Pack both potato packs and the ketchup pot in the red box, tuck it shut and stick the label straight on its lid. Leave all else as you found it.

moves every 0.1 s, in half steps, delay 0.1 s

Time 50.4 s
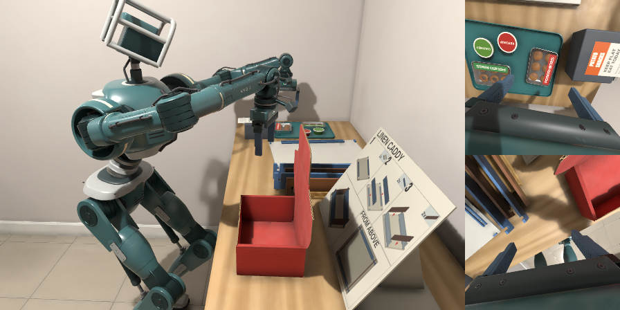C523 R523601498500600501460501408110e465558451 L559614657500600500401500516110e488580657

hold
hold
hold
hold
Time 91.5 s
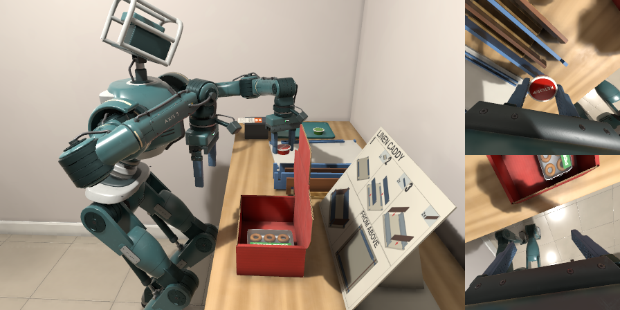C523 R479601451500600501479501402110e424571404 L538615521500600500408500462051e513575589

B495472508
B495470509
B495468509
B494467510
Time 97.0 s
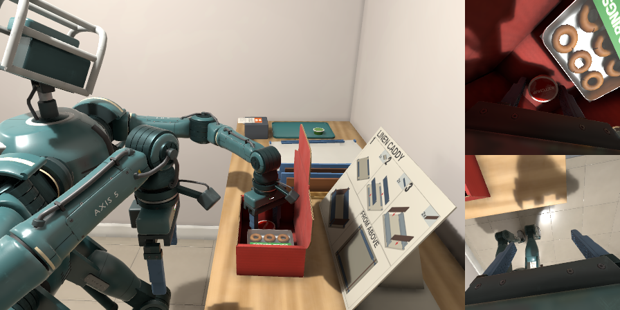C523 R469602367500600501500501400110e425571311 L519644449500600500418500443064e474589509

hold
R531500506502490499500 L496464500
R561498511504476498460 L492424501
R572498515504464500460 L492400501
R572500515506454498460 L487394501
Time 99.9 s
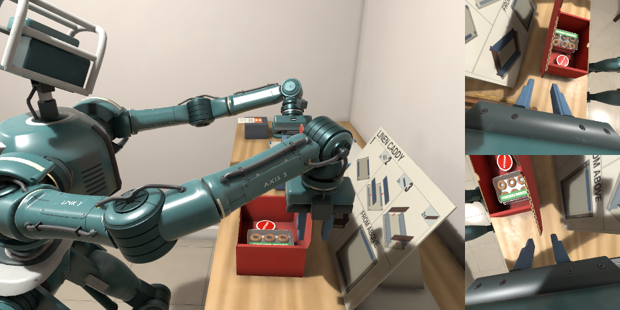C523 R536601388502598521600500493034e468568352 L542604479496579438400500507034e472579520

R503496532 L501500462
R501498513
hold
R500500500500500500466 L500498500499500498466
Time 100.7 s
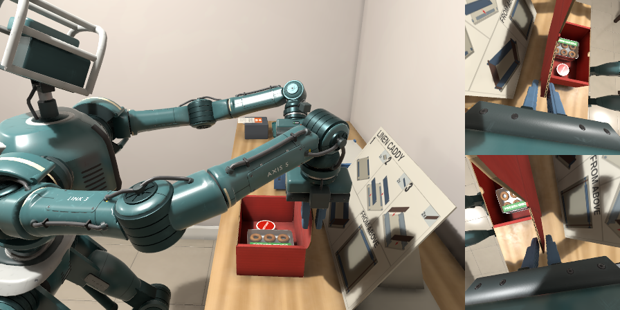C523 R537601394502598521600500493006e469568355 L542604472496579438400500507009e473579518

hold
hold
hold
R496500500500510500500 L496500502500490500500e491504530
R492500501500520500500e489494481 L492502501499480498500e482516555
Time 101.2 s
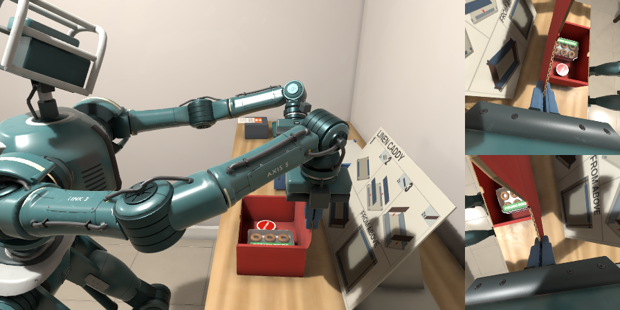C523 R537601394502598521600500492002e469568354 L542604472496579439400500506003e472580520

R485500504500534500500 L485502500499466498500
R478500505501546502500 L480502498499454498500
R473500509501554502500 L475502493499446498500
R474500511501558502500 L472502490499444498500
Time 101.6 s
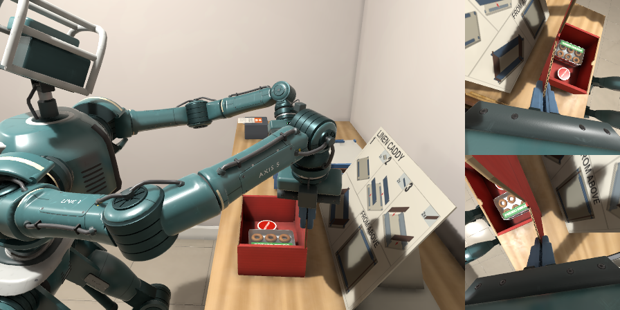C523 R533601394508598520594499465002e466568347 L538604472514579440403500478003e465585536

R476500515501560502500 L473502488499442498500
R477500517499560503500e492488491 L474500485500442500500
R478500520499560503500e495484498 L477500482500442500500
R479498522500560504500e501486506 L480500478499442498500
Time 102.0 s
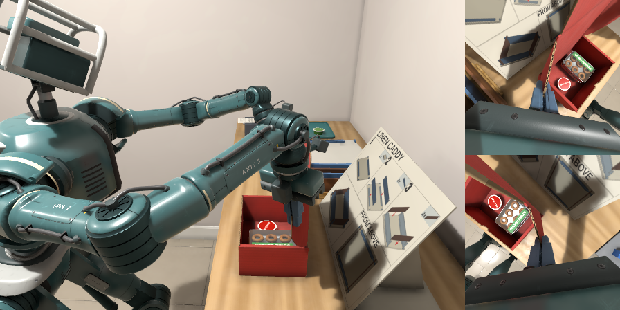C523 R528601398516598515570499429002e463566344 L533604470538579451421500438003e460586544

R482498525501560502500e502484510 L482498477499442498500
R487500525501560502500 L485498476501442497500
R490500526501558502500 L489498474501444497500e524478466
R491500525501556502500 L491498473501446497500
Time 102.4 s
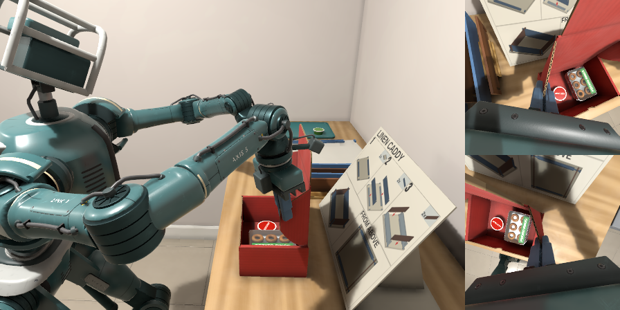C523 R525601403521597507532500405002e464563346 L529605465555579472455499411003e463583540

R493500525501550502500 L492498475500450496500
R495502524500546500500 L492498477499454494500
R492504521501540493500 L492502482499460487500
R488508518500534485500 L490506482500466480500
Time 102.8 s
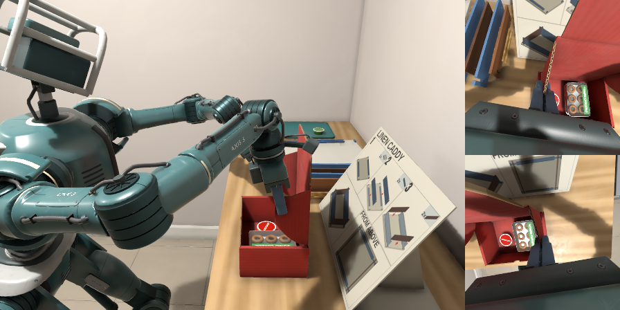C523 R524601408524597499496500400002e466562350 L527605460562578493490499400003e468581531

R481514512501524478500 L486512487499476472500
R478520509500516470500e495502489 L481518491498486466500e501514497
R475526507498508464500e486500471 L479524496498494460500
R473532503498502460500e486506471 L478528499499500457500
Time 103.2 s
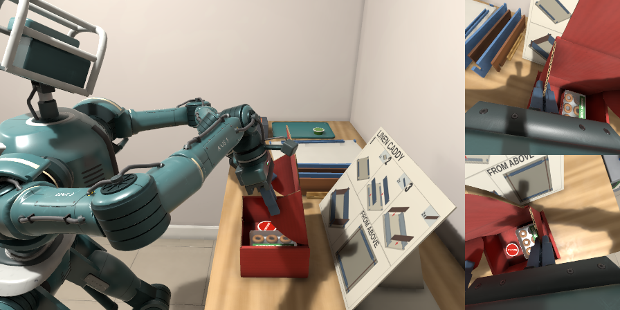C523 R520604411543590494479504402002e464562346 L524608458577563503507496400003e468584530

R475536502495498459500e490512476 L478532501500502454500
R477538501495498459500e496518485 L480534500500502454500
R480534500493496464500e501520491 L483532501502504460500
R484530498491492469500e502518495 L486530502505508465500
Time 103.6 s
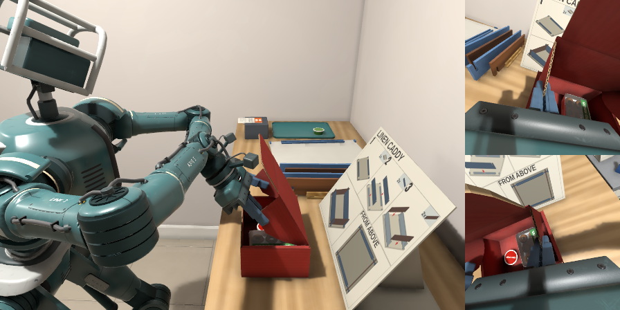C523 R515612411569572493481508402002e462565342 L520615458594535502505492400003e466592532

R490522498490490476500e501512497 L491524504508512473500
R494518496489490485516 L493518505509512481500
R497510497492492492500 L496510502506508489500
hold
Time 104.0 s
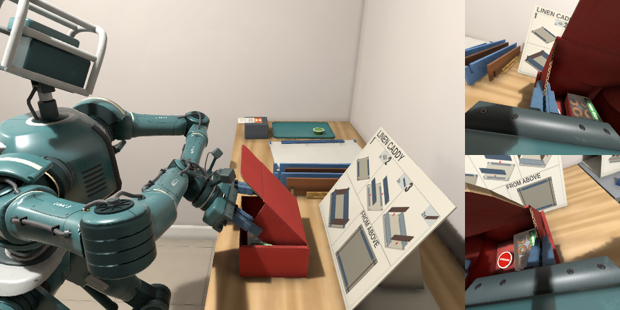C523 R512616410581559494489505401009e462568341 L518619460598518496497496400003e464595535

hold
hold
hold
R501498502
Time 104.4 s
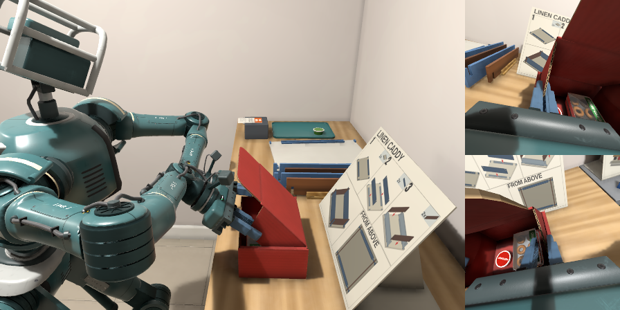C523 R512617410581559494490504401018e462568341 L518619460598517496496497400003e464595535

R496496502
R475480502
R451462497498500501500 L500500500
R456450469492494506500
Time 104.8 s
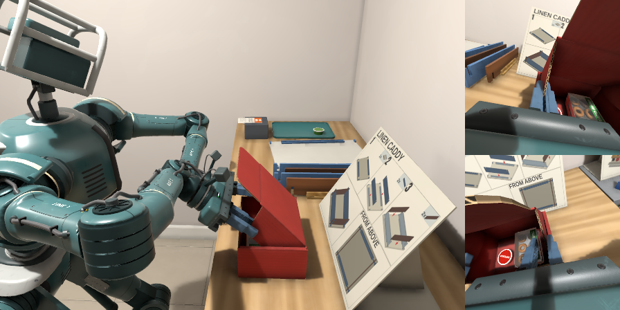C523 R507612410581559494490503401018e461566340 L518619459598517496496497400003e464595535

R476448439483488516500
R496448430476478526500e428466435
R510448437470470530500
R521446447469466533500
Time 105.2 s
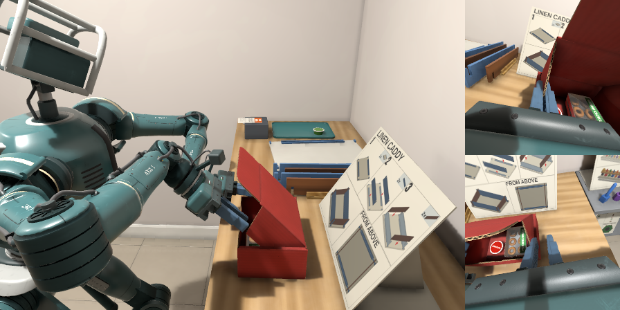C523 R505601397571570495506486401018e447559328 L518619460598517496496497400003e464595535

R528444458469464533540
R536440473470462532540
R542440491473460533540
R546446515475458533540
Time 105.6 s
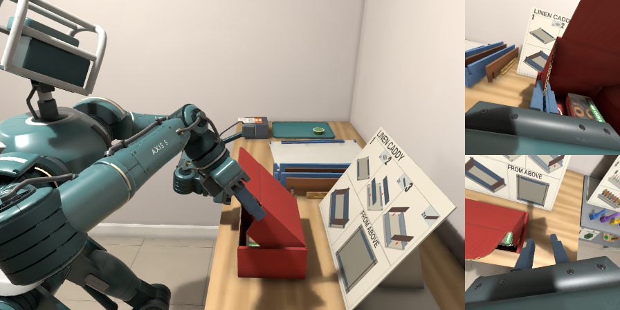C523 R512588391553585496538472412041e446554329 L518619460598517496496497400003e464595535

R544454536477456532540
R541464554481454532534
R535472566485454530500
R527482573487454530500
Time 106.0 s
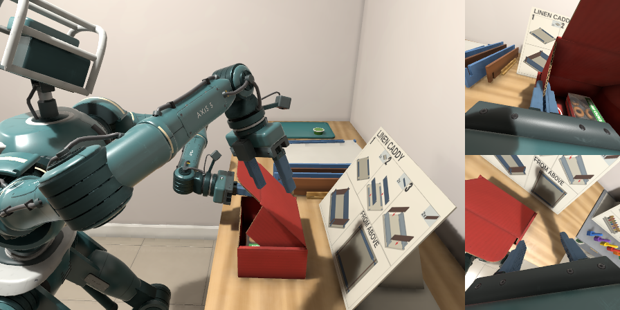C523 R521580402532595498571475434077e458548346 L518619460598517496496497400003e464595535

R521488578489452531500e544486607
R513496581491452530500
R510498583495452528500
R502504586497452529500
